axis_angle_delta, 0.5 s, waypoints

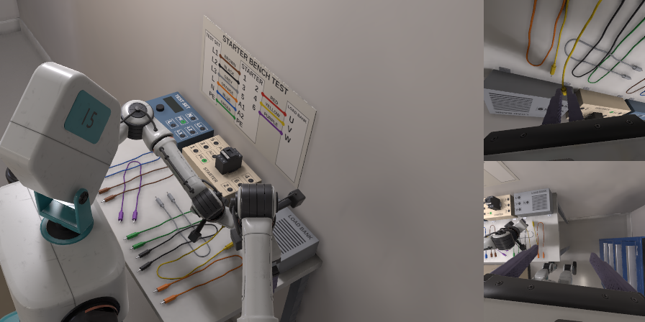R 385 -216 404, 22 16 -96, -13 -97 -19, 128. L 530 117 95, 45 31 -84, -57 82 0, 13. Base. Camera -58 -731 1309, 43 59 -68, 85 -51 10

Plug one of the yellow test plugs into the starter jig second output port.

right position: 0.0 0.0 0.0
left position: 0.7 0.6 5.2; rotation: -0.38 0.39 0.84 21.9; gripper: 0.0
base: 0.0 0.0 0.0
